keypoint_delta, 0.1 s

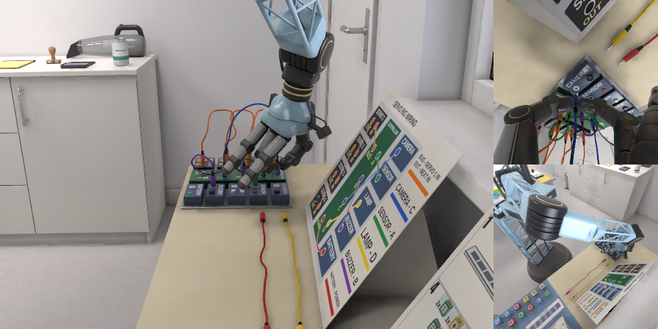R 63 393 1090, -19 96 21, -77 -1 -63, 4, tips 0 -15 158, 30 126 155, 0 12 161, -30 122 159. Base. Camera 463, -1 33 94, 100 2 0

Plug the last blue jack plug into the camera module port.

R498502500498499497505500502t500517489i500500500m500472479r500500501 B500500500
